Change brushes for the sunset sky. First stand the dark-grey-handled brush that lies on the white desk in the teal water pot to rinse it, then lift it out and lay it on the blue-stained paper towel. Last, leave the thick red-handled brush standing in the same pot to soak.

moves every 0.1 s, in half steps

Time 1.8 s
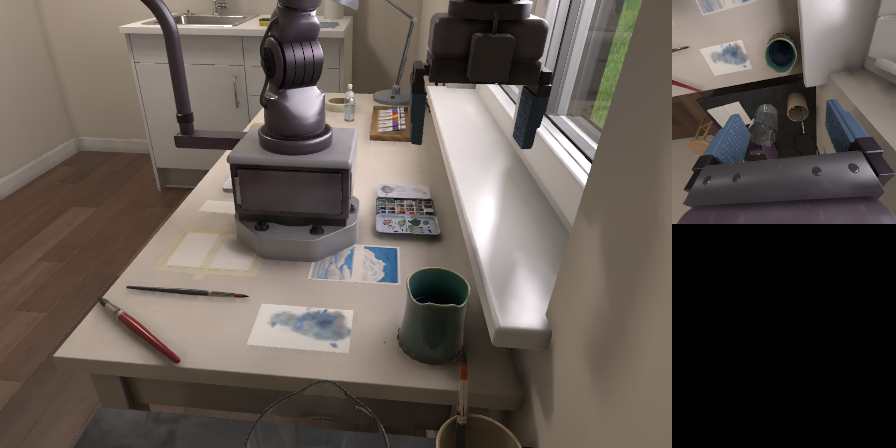C531 R533544360500600500600500490094e495470420

R500500500500500500460
R490506505500496500460
R471516509500488500460
R453528513500478500476
R438536518500472500500
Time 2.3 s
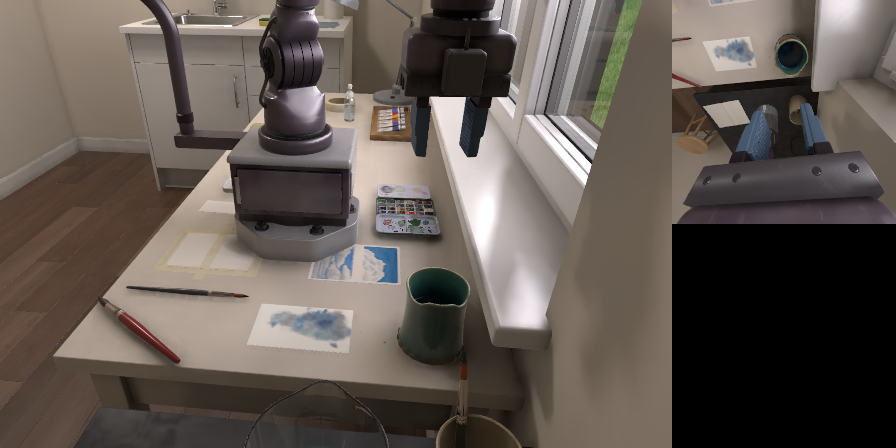C531 R525549362500600500600500502040e493469422

R428542523500466500500
R419546524500464500500
R414550526500462500500
R409552527500460500500
R407552528499460502500
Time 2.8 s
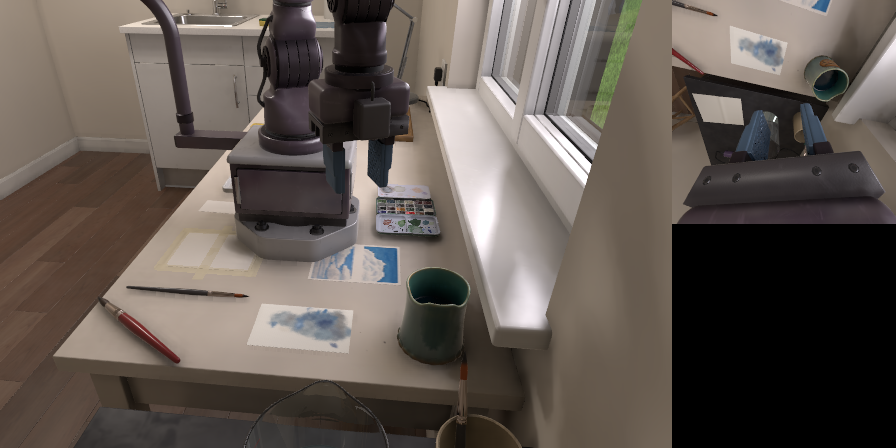C531 R503562369501600500593499536040e487467426

R406554530501460503500
R407554528502460501500
R405554527500460500500
R404554529500460500500
R406556530499460502500
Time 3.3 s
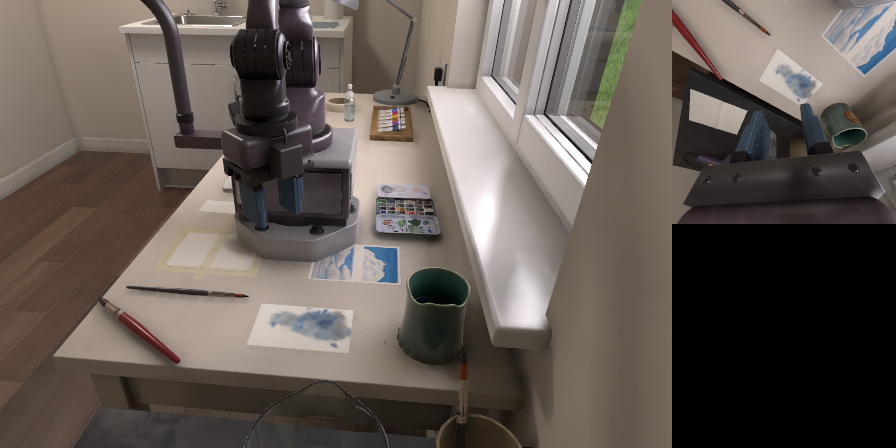C531 R477577377501600500575499567040e482468423

R407556528499460502500
R405554527500460500500
R405554527500460500500
R407554528499460502500
R409552527499460502500
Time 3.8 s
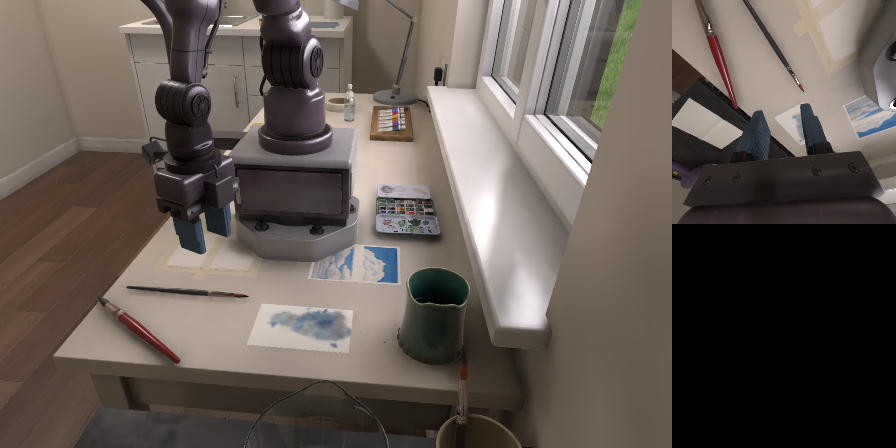C531 R452592385500600500546500589040e469473411

R412550526500460500500
R417548523500460500500
R424544522499464502500
R436538519499470502500
R448530515499476502500
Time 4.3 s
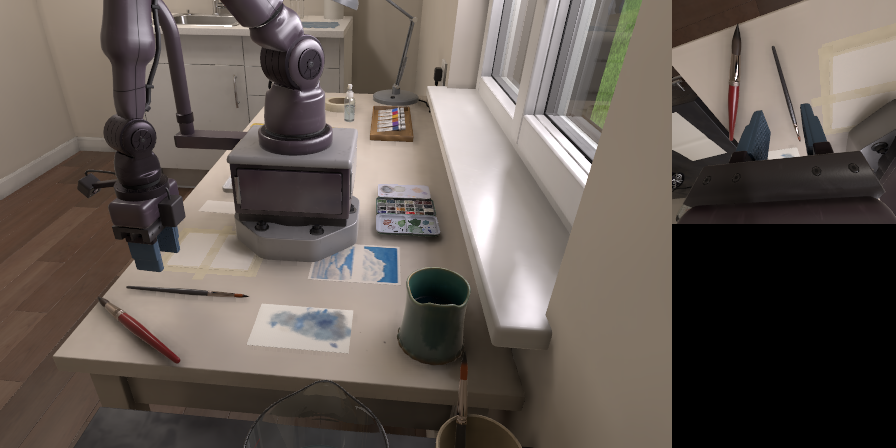C531 R432604391500600500515500599040e447483408

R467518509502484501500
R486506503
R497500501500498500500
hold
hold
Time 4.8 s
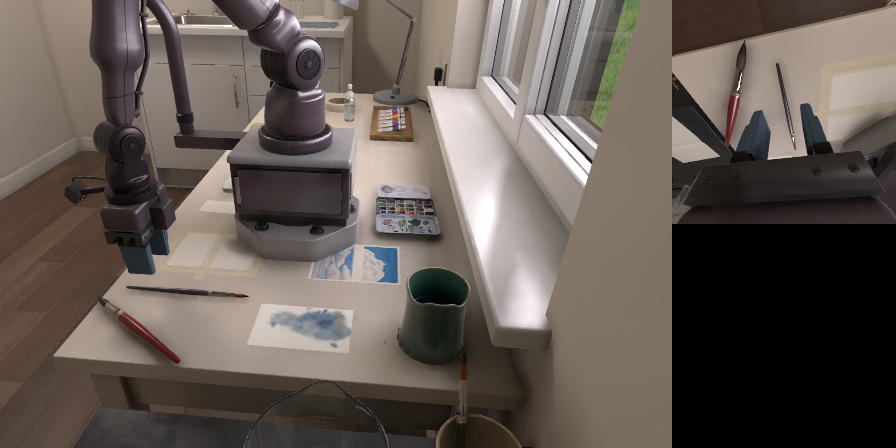C531 R429605392500600500510500600040e443485409

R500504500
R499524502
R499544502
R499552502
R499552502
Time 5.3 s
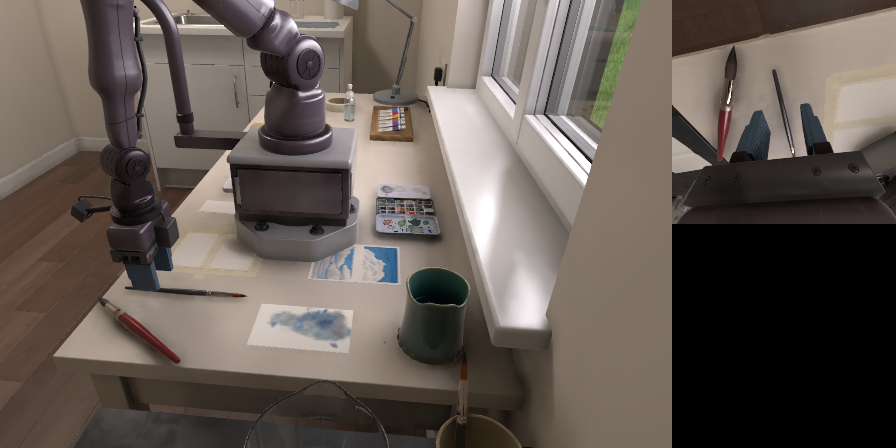C531 R429614392500600500510500600040e439491404

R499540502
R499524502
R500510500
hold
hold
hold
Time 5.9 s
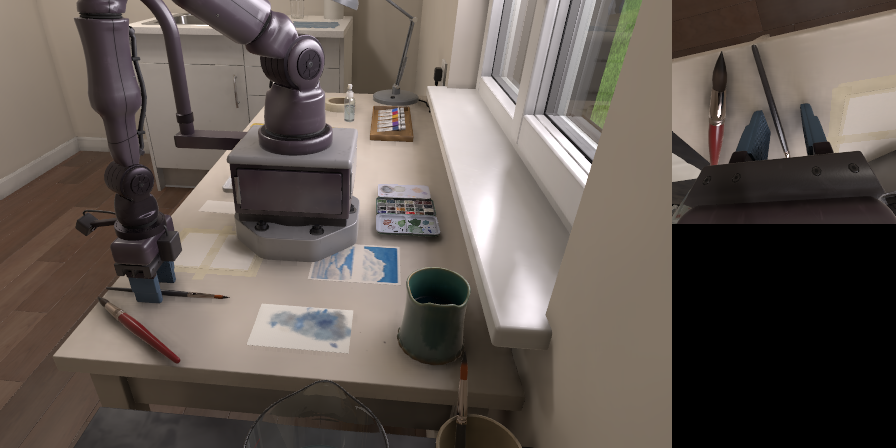C531 R429619392500600500510500600040e437496401

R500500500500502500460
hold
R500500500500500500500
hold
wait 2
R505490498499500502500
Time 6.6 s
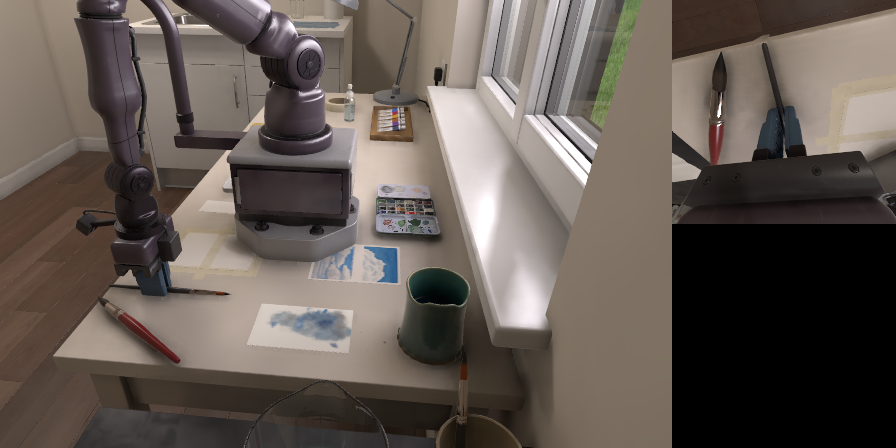C531 R429619392500600500510500599007e437496401

R517472493501498504500
R536454488501496509500
R554440479502496513500
R564436476501496515500
R566438475502496518500
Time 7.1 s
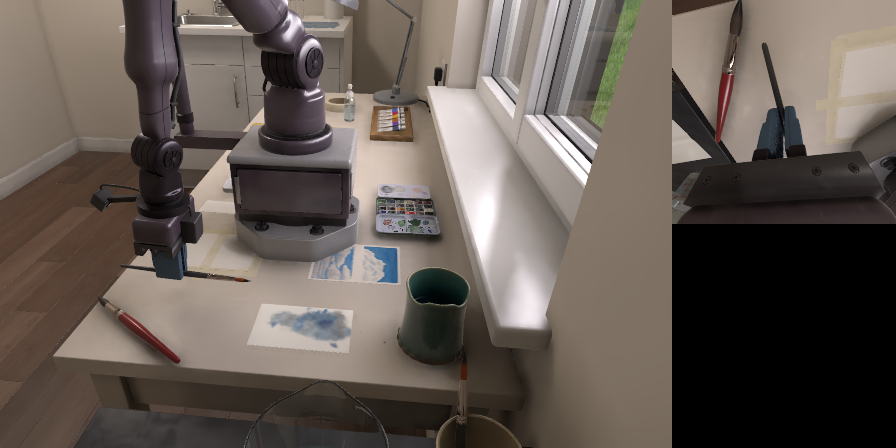C531 R439606388491600500507500600007e457485398

R566444477502496518500
R561450477501494520500e624470517
R559454479501494520500e611476527
R559454479501494522500e602480537
R564452476500496523500e591484548
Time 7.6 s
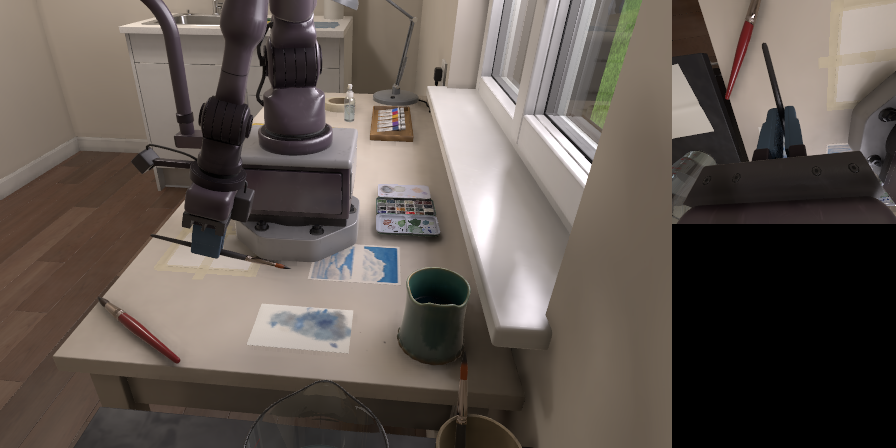C531 R456592382472596501503500600007e489476403

R566450475501494526500e574484554
R572446473501494528500e559488555
R581442470499494532500e547490551
R588440468499492533500e531494539
R591440467499492533500e518498521
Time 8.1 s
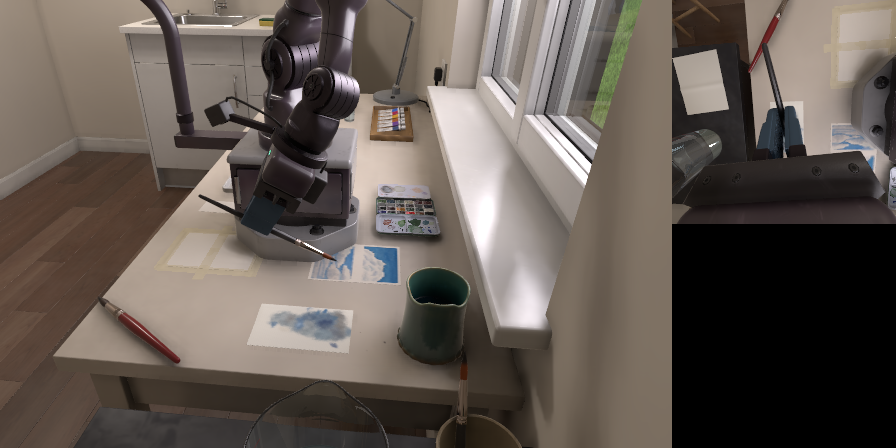C531 R474579376450587499498500600007e504473417

R591442467499492532500e514504503
R593446468499494532500e517510489
R596452469498494529500e527518478
R596462469499494527500e534526470
R585474476499496525500e539530469
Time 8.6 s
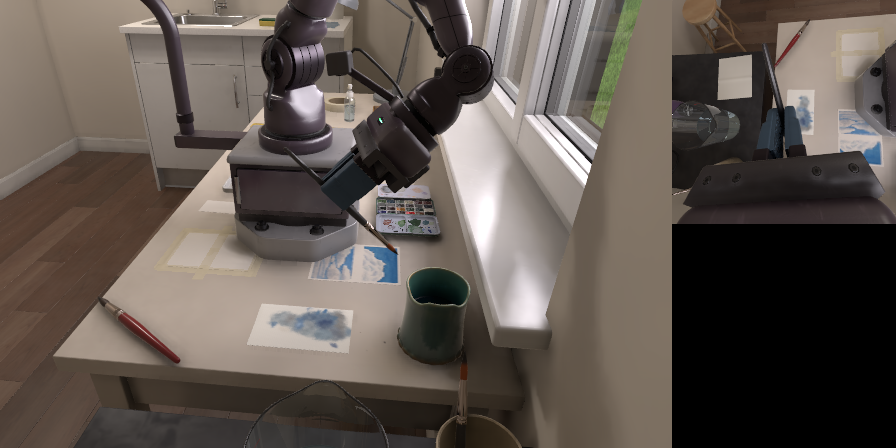C531 R501563366426567493491500600007e510476414

R566484481499496521500e535530472
R543494488500496513500e524522481
R519498494e510510491
Re501502496
R500502500500500500500
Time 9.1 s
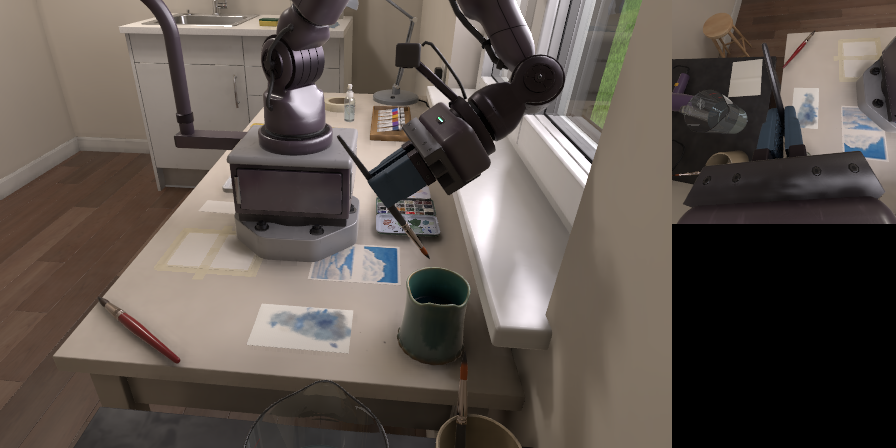C531 R510561364419558491489500599007e515481410

hold
hold
hold
R506524502
R514550503
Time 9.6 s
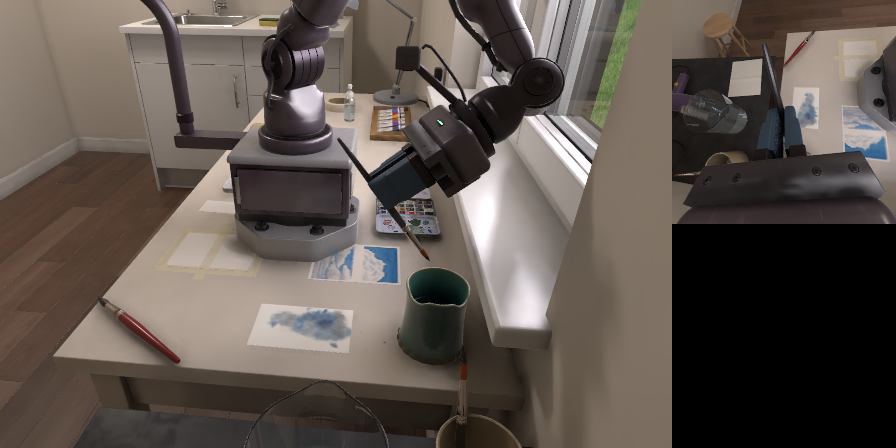C531 R511563364419558491489500599007e516482410

R522572504
R528584504e532550458
R526582505e528552459
R522570504
R516548502
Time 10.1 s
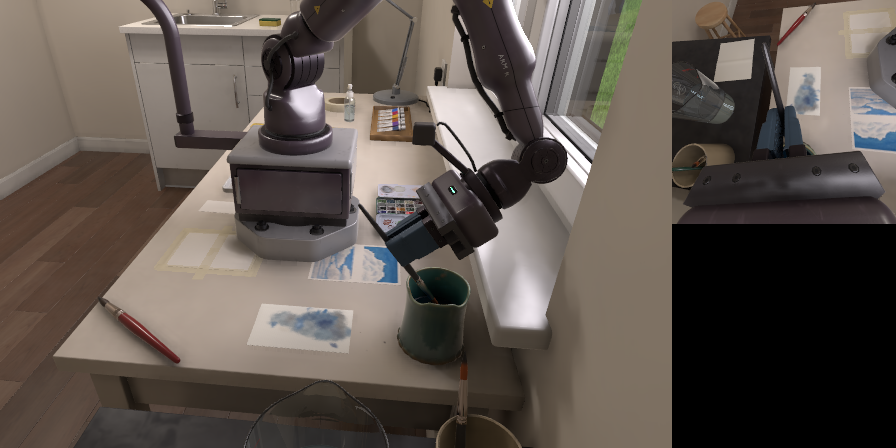C531 R517583365419558491489500599007e524494401

R510528502
R504512501
R502504501
hold
hold
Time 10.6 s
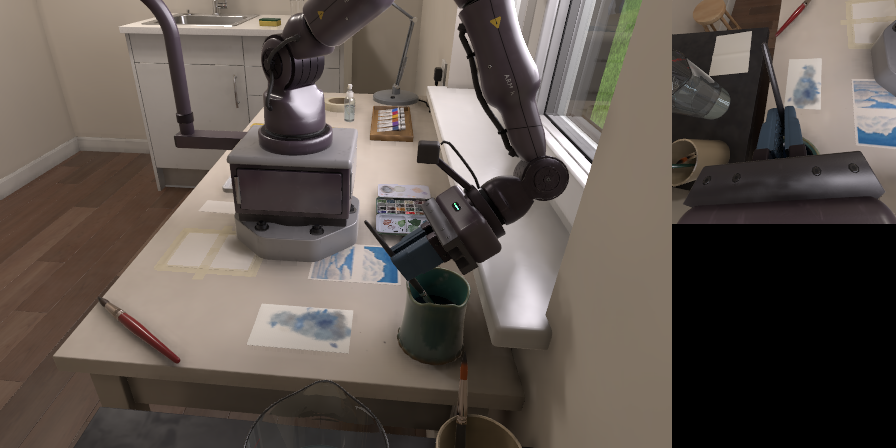C531 R518587365419558491489500599007e526497400

R500500500500500500540
R500500500500500500540
R500500500500500500540
R500500500500500500540
R500500500500500500537
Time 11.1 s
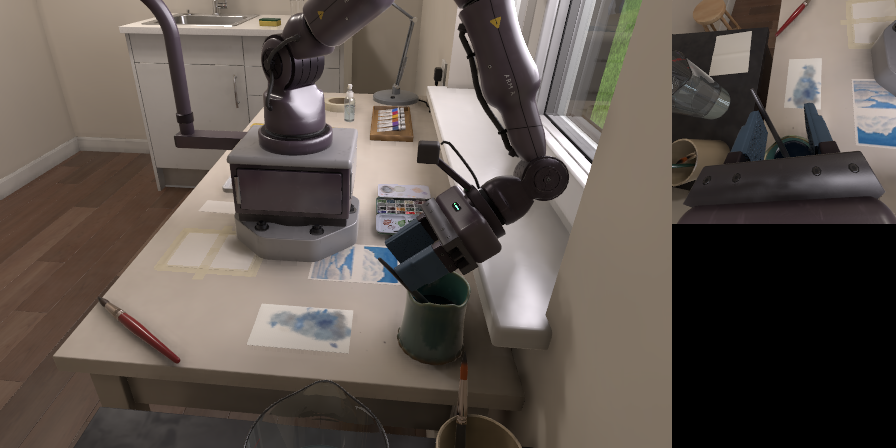C531 R518587365419558491489500599057e526497400

hold
hold
hold
hold
R498502499501500498500
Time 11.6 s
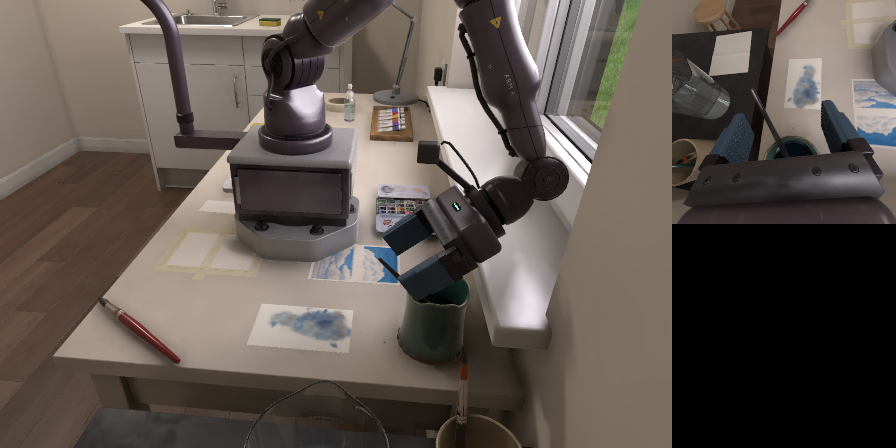C531 R518587365419558491489500599084e526497400

R496506499499500496500
R496508499499500496500
R496510501502500494500
R494510500502500494500
hold
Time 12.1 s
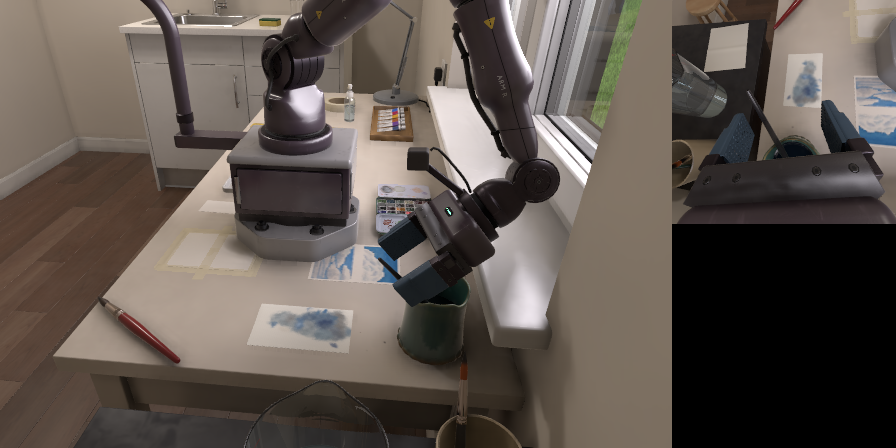C531 R517589365422562492489500599084e525497399

R498502499
hold
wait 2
R503502491500490500500
R504502482501478498500
R505500481500472500500
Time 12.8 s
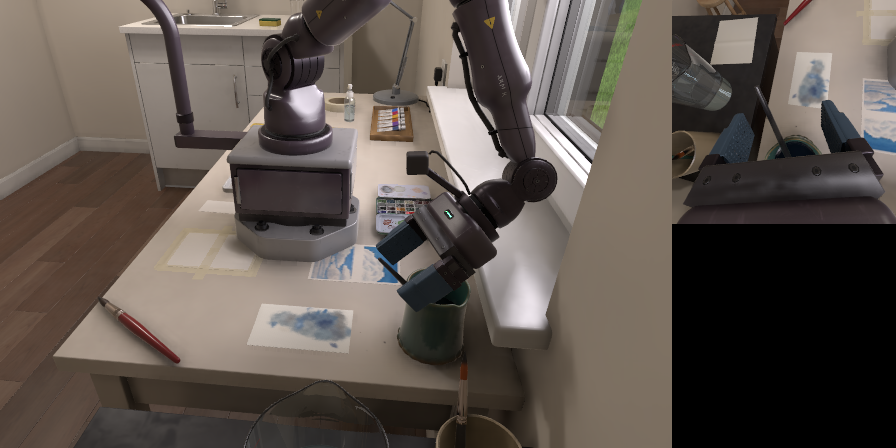C531 R518589362424563484479500598084e525497399

R505500481500474500500
R504500489500484500500
hold
hold
hold
R498500499500504500460
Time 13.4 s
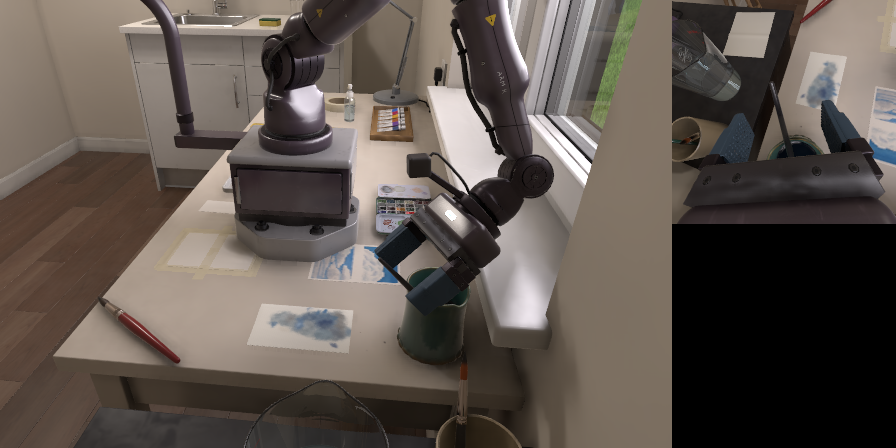C531 R518589360426562476469500595084e525496400

R498500499500508500460
R498500499500506500460
R500500500500502500460
R500500500500500500460
R500500500500500500460
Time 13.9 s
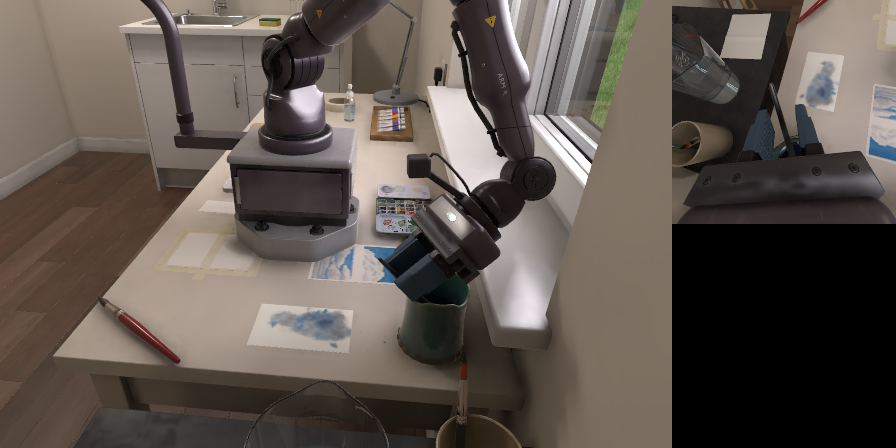C531 R518589360425562479473500596018e525496400

hold
hold
hold
hold
R490486503499504496500
R479470505502510490500
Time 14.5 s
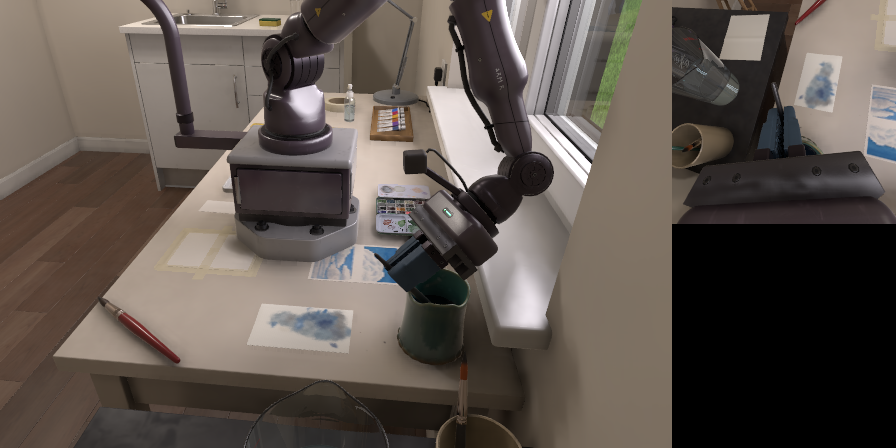C531 R517588360425563480474500597005e524495400

R468462507504514484500
R458460510505518481500
R448460513504522478500
R441462515503524474500
R436468517502526471500
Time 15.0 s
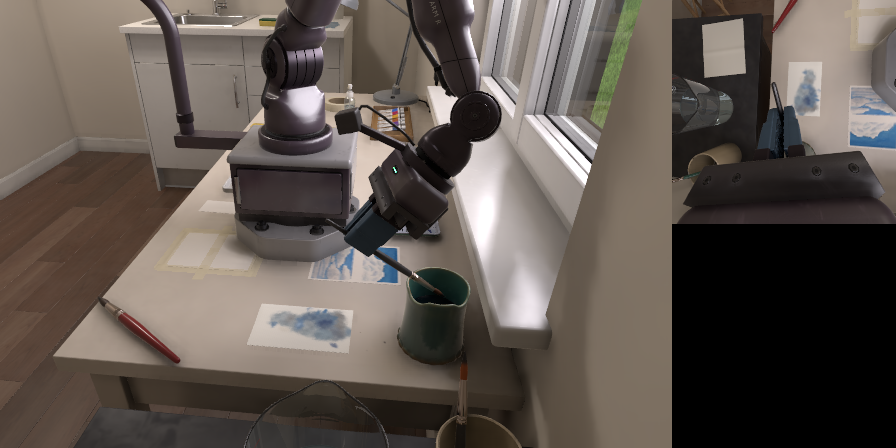C531 R503577364439579496494501600005e509481404

R436478519502526471500
R435492521501526473500
R435506521499528472500
R440524525497528473500
R446544527495528473500
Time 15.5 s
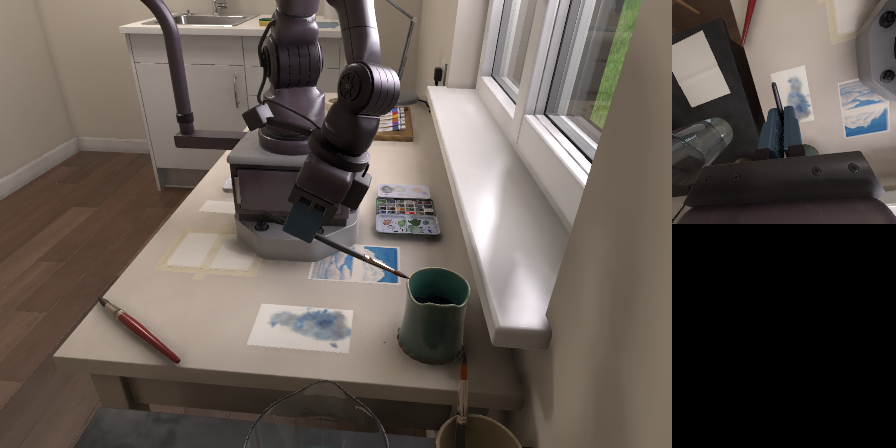C531 R487579370462592507519500598005e493474410

R453564530494528475500
R459578530492528474500
R466588530492528476500
R473592528491530478500
R480592525489528477500
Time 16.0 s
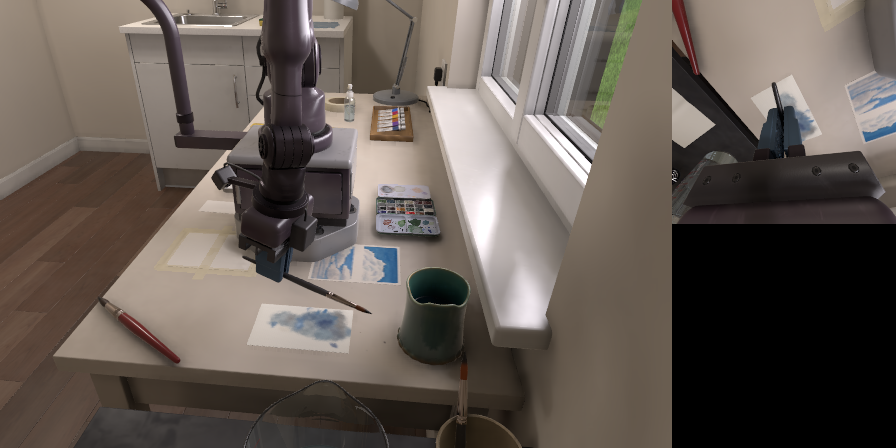C531 R477601378486599507545500589005e486480398

R484586522489526479500
R489572519489520483500
R495556515491516488500
R497538509495510492500
R498524506498506495500
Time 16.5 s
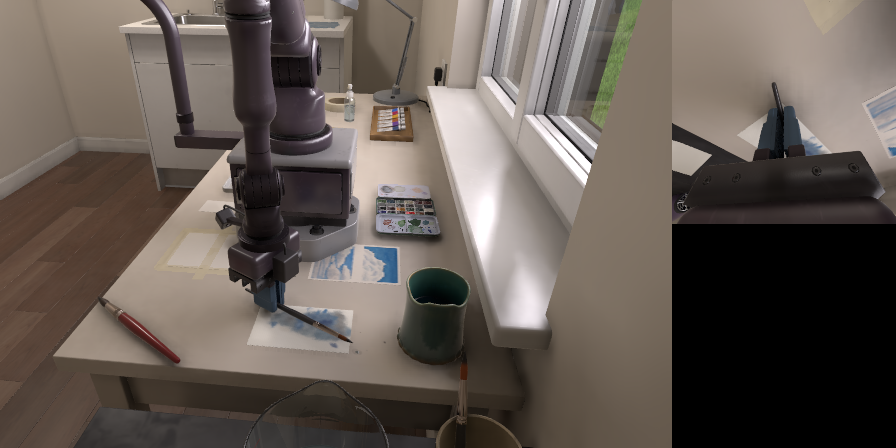C531 R475617382500600500558500581005e478493384

R499512502
hold
hold
hold
R500498500498500499539
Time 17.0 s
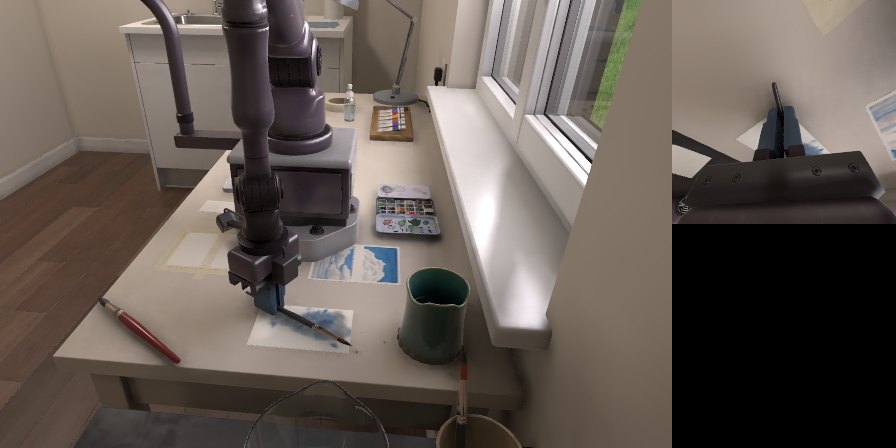C531 R475618382500600500559500581007e477495383

hold
R500500500500500500500
hold
R498496499500506500500
R496490499500518500500
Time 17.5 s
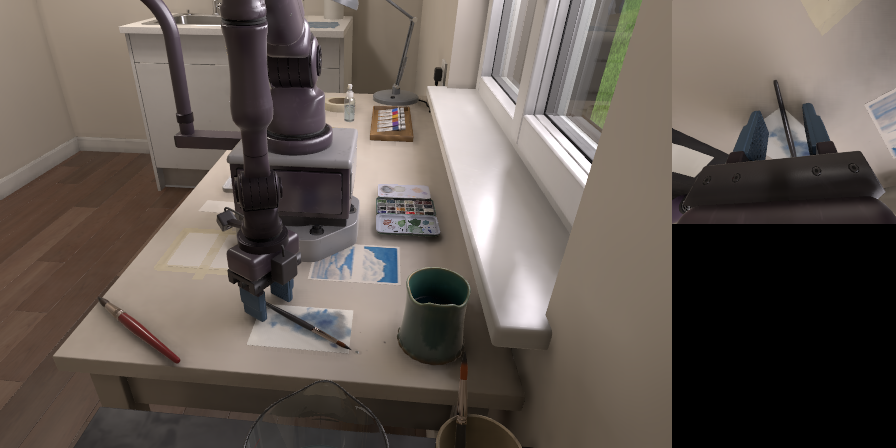C531 R474618382500600500561500579044e476494383

R494484498500532500500
R495478496500544500500
R493476495500556500500
R488474493500564500500
R484476492500570500500
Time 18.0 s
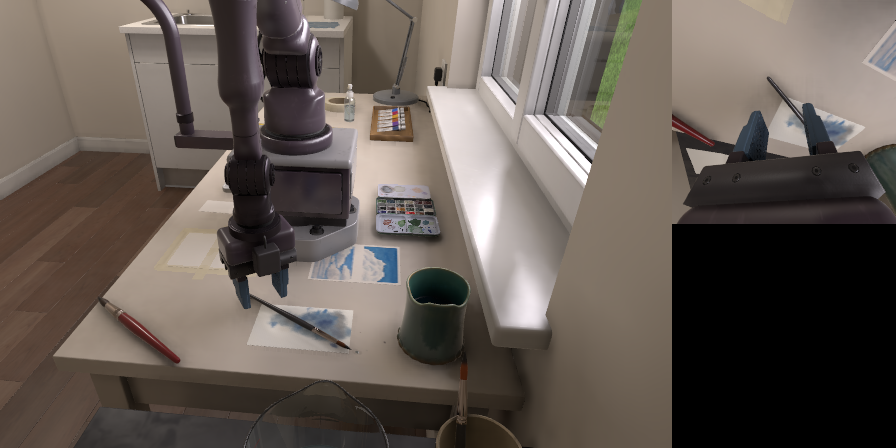C531 R472611381500600500591500541044e473489388

R483476489500572500500
R479480486500572500500
R476482485500572500500
R472486483500572500500
R470488483500572500500
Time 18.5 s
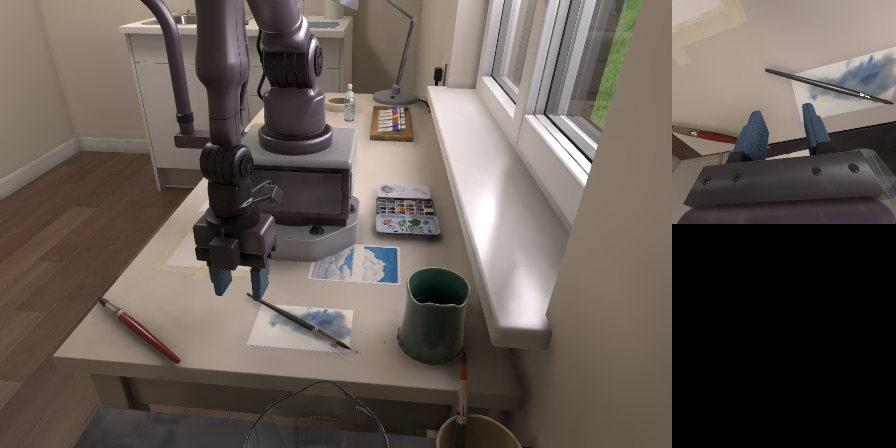C531 R466607378500600500598500481044e471485393

R468492482500570500500
R466494481500570500500
R464496481500572500500
R465496479500572500500
R463498478500570500500
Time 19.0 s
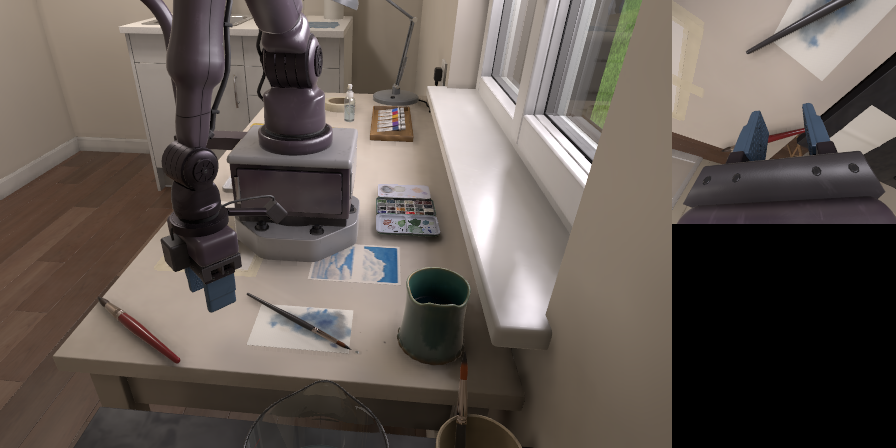C531 R456605372500600500559500419044e471485392

R463500478500570500500
R463500478500572500500
R463500478500572500500
R465500479500570500500
R466500481500572500500
